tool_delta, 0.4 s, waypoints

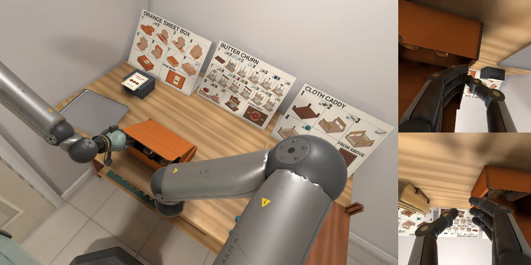R 98 690 327, 29 71 64, -94 10 32, 21, tips 0 -22 145, 23 17 146, 0 18 146, -23 22 147. L -135 715 495, 41 56 72, -90 11 43, 0, tips 0 8 145, 23 -2 145, 0 -6 145, -23 -10 147. Base. Camera 828, 15 79 59, 98 -19 0

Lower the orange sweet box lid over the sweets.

R475472503475507456517t500491501i500510501m500510501r500505500 L500502501500499499500t500471481i500516491m500514494r500516493 B500500500
